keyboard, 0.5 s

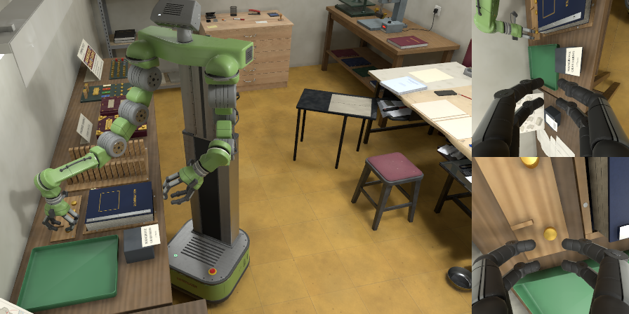R -742 1176 1127, 0 100 -5, 100 0 -6, 36, tips 18 -28 131, 18 24 131, -18 24 131, -18 -24 130. L -252 930 1050, -73 67 -13, 66 75 12, 20, tips 18 18 147, 18 -18 146, -18 -18 146, -18 18 147. Base. Camera 1208, -1 58 81, 100 1 0

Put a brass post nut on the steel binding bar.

R> d1 f35 s1 x2 L> x1
